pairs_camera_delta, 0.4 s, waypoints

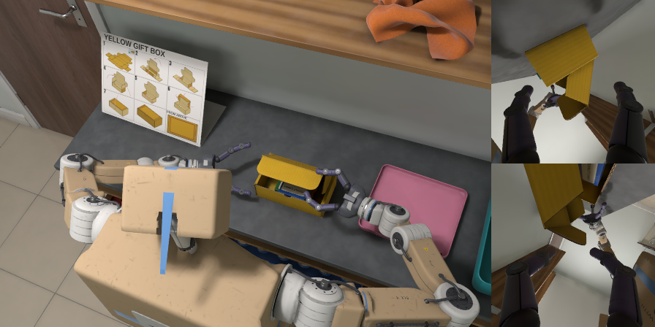R 189 55 1403, -79 -38 48, -48 87 -9, 54, tips 0 -35 146, 0 35 146. L 3 17 1569, 100 0 3, -1 -99 12, 126, tips 0 75 146, 0 -74 147. Base. Camera 1397, -11 -55 -83

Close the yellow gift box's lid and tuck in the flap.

R: position x=-21 y=-37 z=+10 rotation rx=-34.2 ry=+9.1 rz=-15.5 grip=-1 index index_x=+0 index_y=+0 index_z=+0 | L: position x=+19 y=+3 z=+39 rotation rx=-13.2 ry=-13.0 rz=+27.3 thumb thumb_x=+0 thumb_y=+0 thumb_z=+0 index index_x=+0 index_y=+0 index_z=+0
